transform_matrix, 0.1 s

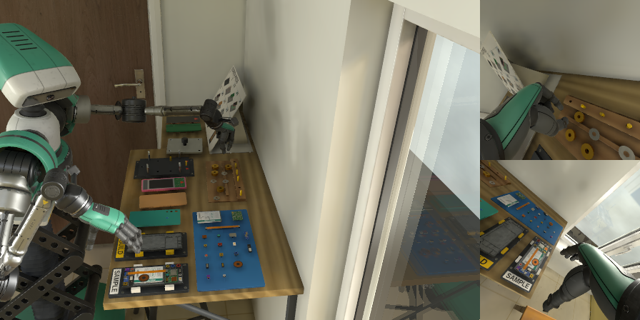R 322 -435 1029, 0 0 -100, 100 0 0, 96, tips 15 -12 123, 21 106 124, 4 106 125, -13 107 122, -28 104 102. L 680 218 942, -2 -2 -100, -63 -78 3, 7, tips 15 -31 124, 16 -63 125, 6 -43 73, -10 -40 66, -22 -40 59. Base. Camera 495 -1339 1761, 13 87 -48, 99 -14 3
right matrix: 0.000 1.000 0.003 0.322 1.000 0.000 -0.002 -0.435 -0.002 0.003 -1.000 1.029; gripper: 0.096; thumb: 0.015 -0.012 0.123; index: 0.021 0.106 0.124; middle: 0.004 0.106 0.125; ring: -0.013 0.107 0.122; little: -0.028 0.104 0.102
left matrix: 0.776 -0.631 -0.018 0.680 -0.631 -0.776 -0.019 0.218 -0.002 0.026 -1.000 0.942; gripper: 0.007; thumb: 0.015 -0.031 0.124; index: 0.016 -0.063 0.125; middle: 0.006 -0.043 0.073; ring: -0.010 -0.040 0.066; little: -0.022 -0.040 0.059
base: 0.000 0.000 0.000

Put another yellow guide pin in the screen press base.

right matrix: 0.000 1.000 0.003 0.322 1.000 0.000 0.000 -0.435 0.000 0.003 -1.000 1.029
left matrix: 0.769 -0.639 -0.001 0.713 -0.639 -0.769 -0.016 0.208 0.010 0.013 -1.000 0.917; thumb: 0.015 -0.032 0.124; middle: 0.006 -0.044 0.074; little: -0.021 -0.039 0.060
